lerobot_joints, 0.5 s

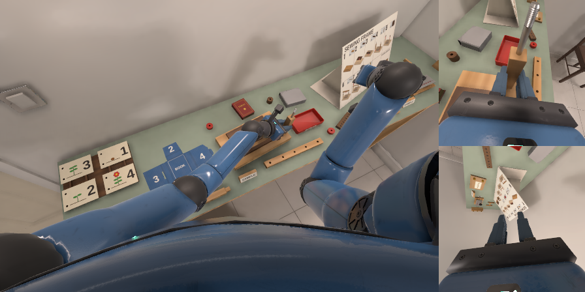R joints 35 19 131 0 -100 0, 502 -510 369, 63 -44 -64, 57 82 0, 26. L joints -46 31 51 37 -31 136, 527 -341 105, 34 -79 -51, -92 -39 0, 23. Torso joints 722. Base. Camera 93 -8 828, 45 -5 -89, -12 -99 0
{"right_j1.pos": 34.9, "right_j2.pos": 19.2, "right_j3.pos": 131.0, "right_j4.pos": -0.1, "right_j5.pos": -100.2, "right_j6.pos": -0.2, "right_grip.pos": 27, "left_j1.pos": -45.8, "left_j2.pos": 31.5, "left_j3.pos": 51.3, "left_j4.pos": 37.0, "left_j5.pos": -30.7, "left_j6.pos": 135.8, "left_grip.pos": 24, "t1.pos": 722.1, "forward.pos": 0.0, "left.pos": 0.0, "turn_left.pos": 0.0}

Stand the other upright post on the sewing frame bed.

{"right_j1.pos": 34.8, "right_j2.pos": 19.2, "right_j3.pos": 131.2, "right_j4.pos": -0.1, "right_j5.pos": -100.4, "right_j6.pos": -0.2, "right_grip.pos": 27, "left_j1.pos": -45.0, "left_j2.pos": 27.4, "left_j3.pos": 59.6, "left_j4.pos": 34.1, "left_j5.pos": -34.5, "left_j6.pos": 139.1, "left_grip.pos": 38, "t1.pos": 722.1, "forward.pos": 0.0, "left.pos": 0.1, "turn_left.pos": 0.0}
